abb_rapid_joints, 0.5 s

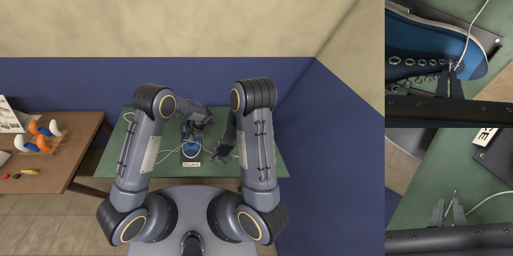R joints -27 54 -28 125 21 8 39, 349 -162 46, 0 0 -100, 78 63 0, 14. L joints -35 61 -5 86 -30 59 158, 455 7 126, -3 29 -96, -96 -26 -5, 4. Torso joints 580. Base. Head 0 54. Camera 46 -1 804, 59 0 -81, 0 -100 0
T_ROB_R: MoveAbsJ [-26.7,54.1,-28.2,125.0,21.1,7.9,38.7], vmax, fine, tool0;
T_ROB_R: g_MoveTo 13.7;
T_ROB_L: MoveAbsJ [-34.6,61.2,-5.4,85.9,-29.9,59.0,158.4], vmax, fine, tool0;
T_ROB_L: g_MoveTo 3.8;
Set_torso [579.6];
Set_base [0.0,0.0,0.0];
Set_head [0.0,54.0];

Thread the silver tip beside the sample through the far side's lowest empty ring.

T_ROB_R: MoveAbsJ [-21.3,43.8,-30.0,126.8,1.0,12.8,16.1], vmax, fine, tool0;
T_ROB_L: MoveAbsJ [-33.4,61.0,-3.9,86.4,-30.4,55.6,155.4], vmax, fine, tool0;
T_ROB_L: g_MoveTo 0.0;
